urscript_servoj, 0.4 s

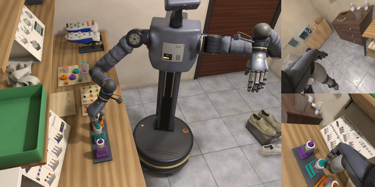R joints 22 47 -19 117 17 -97 62, 520 -366 160, 6 -4 -100, 79 -61 7, 1, tips 15 34 124, 16 55 125, 7 45 62, -10 43 56, -22 42 51. L joints 114 79 -69 118 92 -98 39, 421 355 471, 0 0 -100, -100 0 0, 96, tips 15 12 123, 21 -106 124, 4 -106 125, -13 -107 122, -28 -104 102. Torso joints 739. Base. Camera 1352 -10 1184, -73 -10 -68, -15 99 1
servoj([0.3799, 0.8201, -0.3394, 2.0474, 0.2958, -1.6982, 1.0904]) # right
rq_move(251) # right
set_thumb([0.015, 0.034, 0.124]) # right
set_index([0.016, 0.055, 0.125]) # right
set_middle([0.007, 0.045, 0.062]) # right
set_ring([-0.010, 0.043, 0.056]) # right
set_little([-0.022, 0.042, 0.051]) # right
servoj([1.9889, 1.3787, -1.2101, 2.0593, 1.5975, -1.7126, 0.6757]) # left
rq_move(0) # left
set_thumb([0.015, 0.012, 0.123]) # left
set_index([0.021, -0.106, 0.124]) # left
set_middle([0.004, -0.106, 0.125]) # left
set_ring([-0.013, -0.107, 0.122]) # left
set_little([-0.028, -0.104, 0.102]) # left
set_torso([0.739])
set_base([0.000, 0.000, 0.0000])

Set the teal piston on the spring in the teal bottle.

servoj([0.3691, 0.8165, -0.3430, 2.0397, 0.2867, -1.6830, 1.0947]) # right
rq_move(255) # right
set_thumb([0.017, 0.048, 0.119]) # right
set_index([0.019, 0.042, 0.120]) # right
set_little([-0.021, 0.042, 0.051]) # right
servoj([1.9886, 1.3775, -1.2105, 2.0587, 1.5970, -1.7124, 0.6759]) # left
set_base([0.000, 0.000, -0.0003])
